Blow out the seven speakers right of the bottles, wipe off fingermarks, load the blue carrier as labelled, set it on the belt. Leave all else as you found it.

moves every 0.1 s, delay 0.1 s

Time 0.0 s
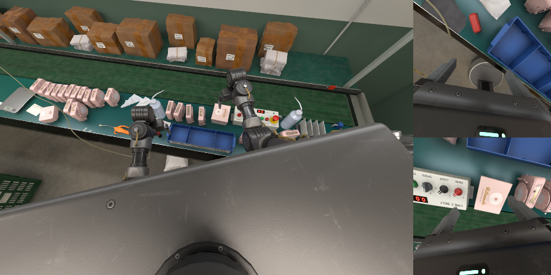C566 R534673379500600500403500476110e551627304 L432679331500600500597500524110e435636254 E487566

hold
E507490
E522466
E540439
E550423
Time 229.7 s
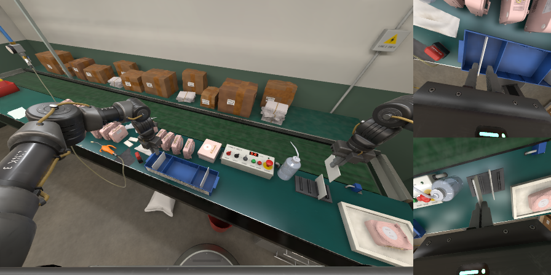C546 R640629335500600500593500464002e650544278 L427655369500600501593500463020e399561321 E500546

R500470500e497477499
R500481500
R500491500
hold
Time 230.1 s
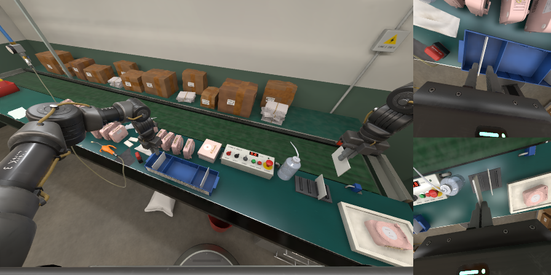C546 R640618335500600500593500464002e650536277 L427655370500600501593500463020e399561322 E500546

hold
hold
R499500500
B500500505
B500500519
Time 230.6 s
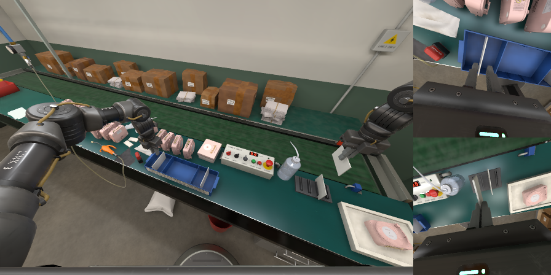C546 R640617335500600500593500464002e650536277 L427655369500600501593500463020e399561321 E500546

L499500500 B500500537
R497499501 L497501500 B500500552
R496499502 L496501500 B500500558
B500500558
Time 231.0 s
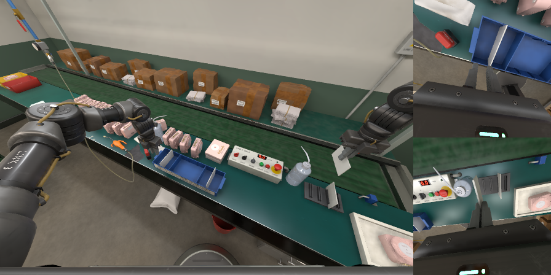C546 R640618335499600500593500464002e649536277 L427655370499600501593501463020e399561321 E500546

L500500499500499500500 B500500549
R502500498 B500500534
L503499499500500500500 B500500514
R503501498 L503499500
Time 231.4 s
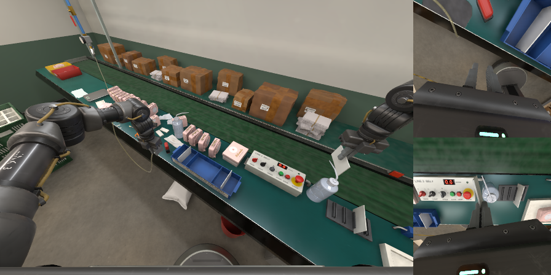C546 R640617335500600499593500464002e650536278 L427655369500600501593500464020e400561321 E500546

hold
R501500499 L501499500
hold
hold
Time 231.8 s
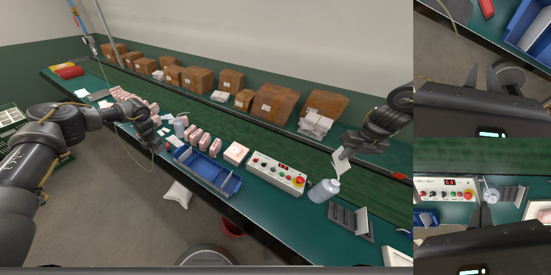C546 R640618335500600500593500464002e649536277 L427655369500600501593500463020e399561321 E500546

hold
L500500500
hold
hold
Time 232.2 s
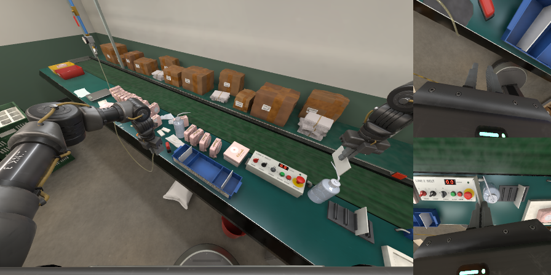C546 R640617335500600500593500464002e650536277 L427655369500600501593500463020e399561321 E500546

hold
R493501501
R486503502500501500500
R473506504
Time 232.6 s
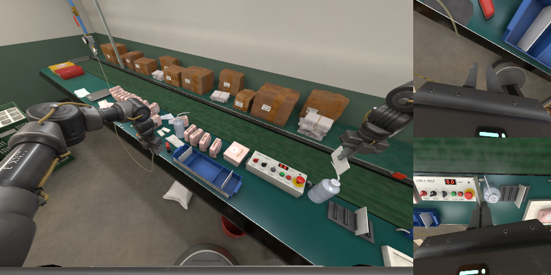C546 R638618335500600500593500464002e650536277 L427655370500600501593500463020e399561321 E500546

R462508506500502500500
R453509508500503500500
R447511509500503500500
R444512509500503501500e481498529
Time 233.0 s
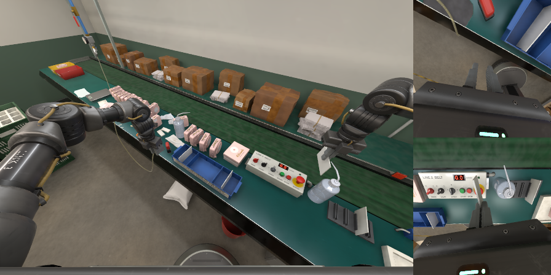C546 R623621338500600500592500461002e646536283 L427655369500600501593500463020e399561321 E500546

R444512509500503501500
R445511509500503500500
R445511509500503500500
R445511509
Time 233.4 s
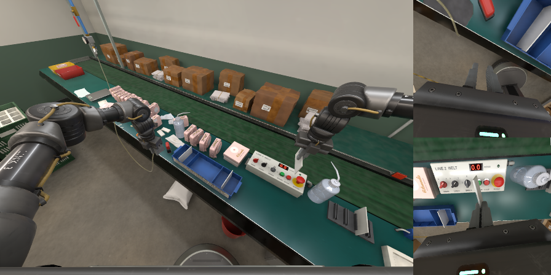C546 R600626341501600500590499457002e637536296 L427655369500600501593500463020e399561321 E500546

R445512509500503501500
R445512509e464503532
R444512510500503500500
R445511510500503500500
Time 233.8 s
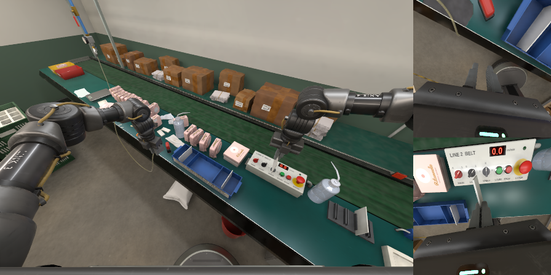C546 R578631345500600499589500454002e624538309 L427655369500600501593500463020e399561321 E500546

R445511509500503500500
R445512509501503501500
R445512509501503501500
R445512509500503500500
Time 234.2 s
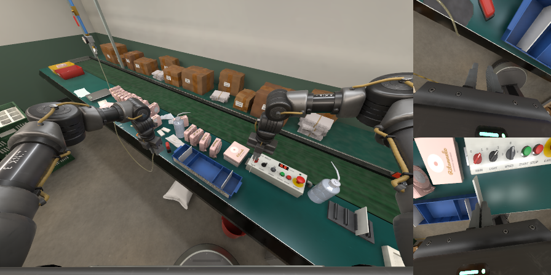C546 R555636349500600500587500450002e606541321 L427655369500600501593500463020e399561321 E500546

R446511509500503500500e449508518
R445512509
R445511509501502500500
R445512509501503500500
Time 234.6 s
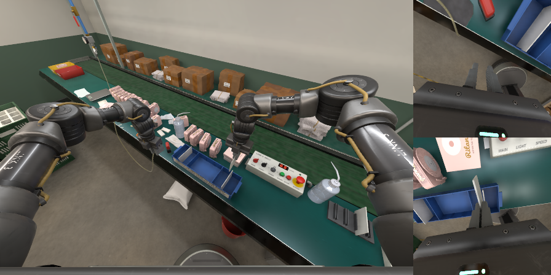C546 R533641352500600499585500447002e586546328 L427655369500600501593500463020e399561321 E500546

R446512509500503500500
R449516508500503500500
R452521508501503500500
R465530506
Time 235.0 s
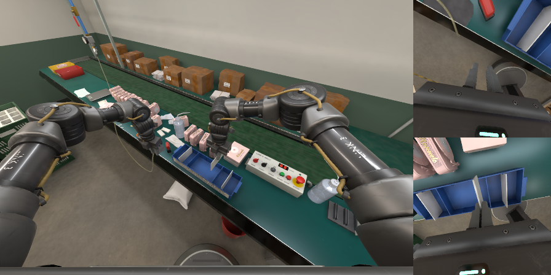C546 R511647355500600499582499443002e563552331 L427655369500600501593500463020e399561321 E500546

R479534504
R491530502
R498521500500500501500
R501510500
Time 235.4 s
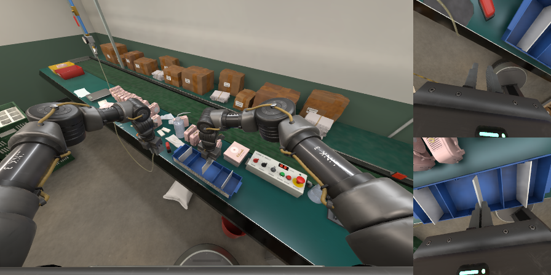C546 R503659357500600500582500442002e550562329 L427655369500600501593500463020e399561321 E500546

hold
hold
hold
hold
hold
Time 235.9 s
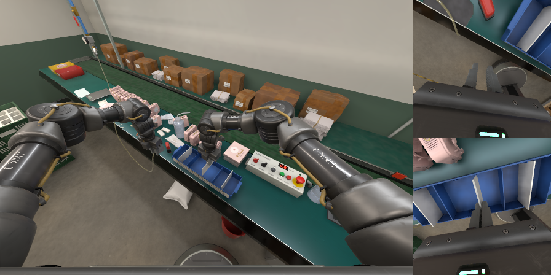C546 R503661357500600500582500442002e550564328 L427655369500600501593500463020e399561321 E500546

R502500499
hold
hold
hold
R500502501
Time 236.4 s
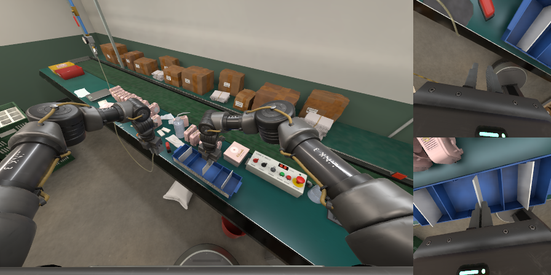C546 R503661357500600500582500442002e550564329 L427655369500600501593500463020e399561321 E500546

R500505501500501500500
R500506500
R500506500
R500505500
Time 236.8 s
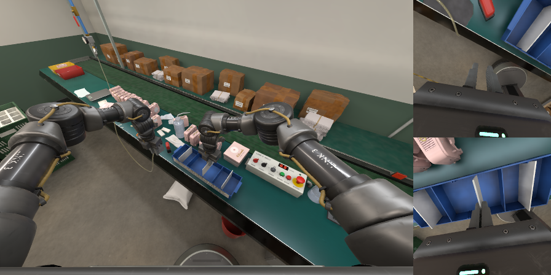C546 R503663357500600499581500442002e550565328 L427655369500600501593500463020e399561321 E500546

R500505500
R500503500
hold
hold
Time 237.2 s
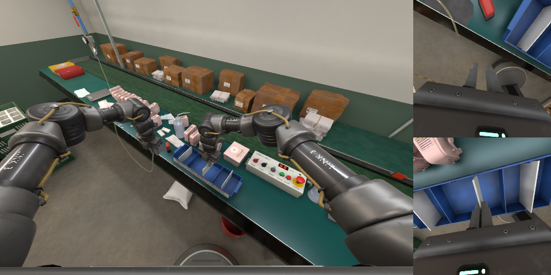C546 R503664357500600499581500442002e549566328 L427655369500600501593500463020e399561321 E500546

R500506500
R500513500
R500521500
R500523500
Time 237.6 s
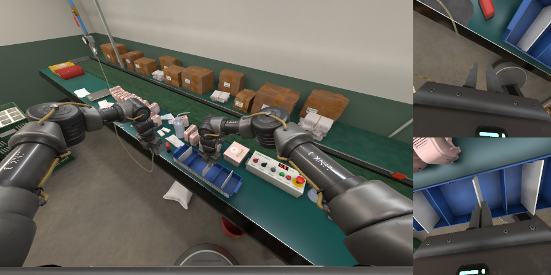C546 R503668357500600499581500442002e548568328 L427655369500600501593500463020e399561321 E500546

R500519500
R500512500
hold
R500502500
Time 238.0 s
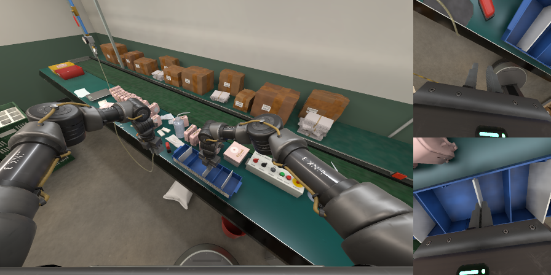C546 R503674357500600499581500442002e546573326 L427655369500600501593500463020e399561321 E500546

hold
hold
hold
R500500500500500500518
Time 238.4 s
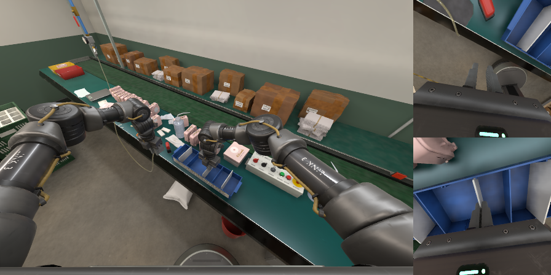C546 R503675357500600500581500442002e546574326 L427655370500600501593500463020e399561321 E500546

hold
hold
hold
hold
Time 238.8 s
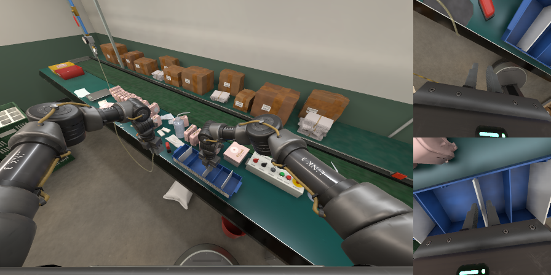C546 R503675357500600500581500442020e546574326 L427655369500600500593500463020e399561321 E500546

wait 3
R500496500
R500490500
R501480500e506482505
R501473499
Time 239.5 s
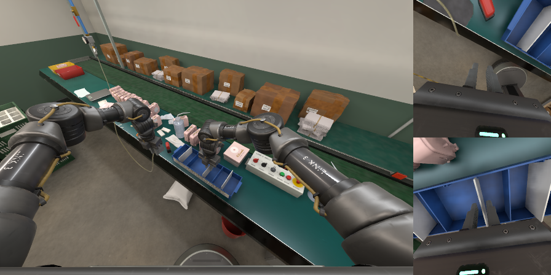C546 R503672357500600500581500442020e546573326 L427655369500600500593500463020e399561321 E500546

R500468500
R500469499
R500476500
R500485500
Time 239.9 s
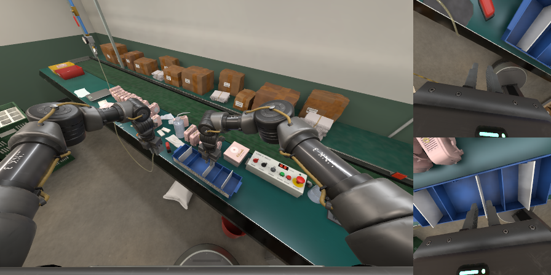C546 R503660357500600500581500442020e550563329 L427655369500600501593500463020e399561321 E500546

R500493500
hold
hold
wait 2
B500500495
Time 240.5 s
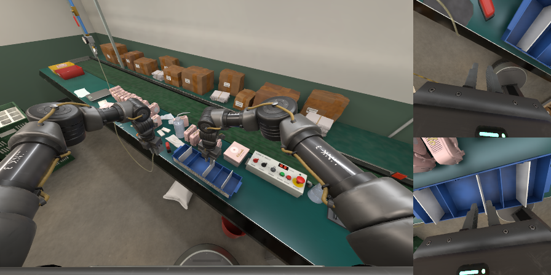C546 R503657357500600500581500442020e550561329 L427655369500600501593500463020e399561321 E500546

B500500481
R502499500 B500500463
L503499501 B500500448
L505499501 B500500442
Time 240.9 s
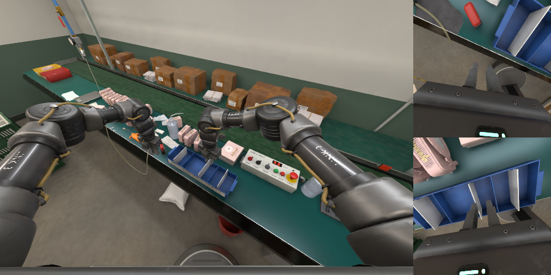C546 R504657357500600500581500442020e549561330 L428655370500600501593500463020e398561319 E500546

B500500446
R500500499 B500500458
L497500499 B500500476
R497500499 L496500499
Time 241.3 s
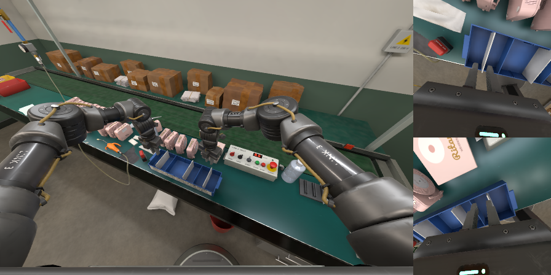C546 R503657357499600500581500442020e549561329 L428655370500600500593501463020e398561320 E500546

R497500500 L496500499
R498500500
hold
hold
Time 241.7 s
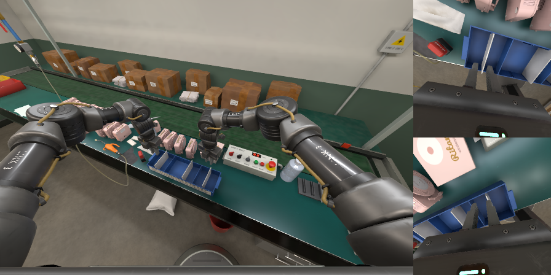C546 R503657357500600500581500442020e551561329 L428655370500600500593500463020e400561321 E500546

R507500499
R514500497500499500500
R527500494
R538500492500498500500
